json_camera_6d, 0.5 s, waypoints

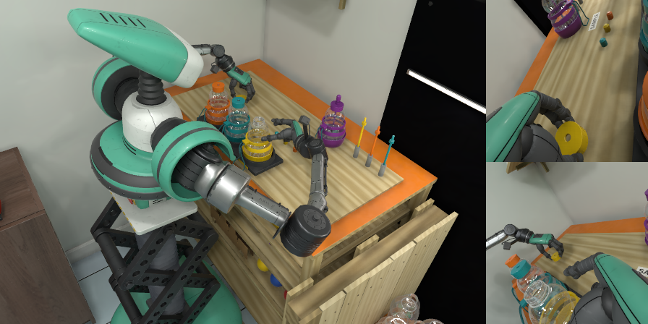R 94 -108 1369, -86 -2 51, 42 -60 68, 88, tips 15 -5 124, 23 95 127, 6 100 125, -10 40 67, -22 39 60. L -7 -266 1699, -1 75 66, -97 -16 16, 36, tips 15 -19 124, 24 -71 125, 5 -70 125, -10 -40 58, -21 -40 52. Base. Camera 1848, 2 -75 -66
{"right": {"position": [0.094, -0.108, 1.369], "rotation": [-0.295, -0.798, -0.526, 0.416, -0.603, 0.681], "gripper": 0.088, "thumb": [0.015, -0.005, 0.124], "index": [0.023, 0.095, 0.127], "middle": [0.006, 0.100, 0.125], "ring": [-0.010, 0.040, 0.067], "little": [-0.022, 0.039, 0.060]}, "left": {"position": [-0.007, -0.266, 1.699], "rotation": [-0.222, 0.641, -0.735, -0.975, -0.155, 0.159], "gripper": 0.036, "thumb": [0.015, -0.019, 0.124], "index": [0.024, -0.071, 0.125], "middle": [0.005, -0.070, 0.125], "ring": [-0.010, -0.040, 0.058], "little": [-0.021, -0.040, 0.052]}, "base": [0.000, 0.000, 0.000]}

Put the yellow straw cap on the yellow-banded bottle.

{"right": {"position": [0.058, -0.109, 1.389], "rotation": [-0.295, -0.797, -0.526, 0.416, -0.603, 0.681], "gripper": 0.076, "thumb": [0.015, 0.006, 0.124], "index": [0.023, 0.103, 0.125], "middle": [0.006, 0.090, 0.125], "ring": [-0.010, 0.040, 0.067], "little": [-0.021, 0.039, 0.061]}, "left": {"position": [0.040, -0.251, 1.582], "rotation": [0.091, 0.658, -0.747, -0.996, 0.048, -0.079], "gripper": 0.022, "thumb": [0.019, -0.055, 0.112], "index": [0.022, -0.052, 0.119], "middle": [0.005, -0.052, 0.118], "ring": [-0.010, -0.043, 0.056], "little": [-0.021, -0.041, 0.052]}, "base": [0.000, 0.000, 0.000]}
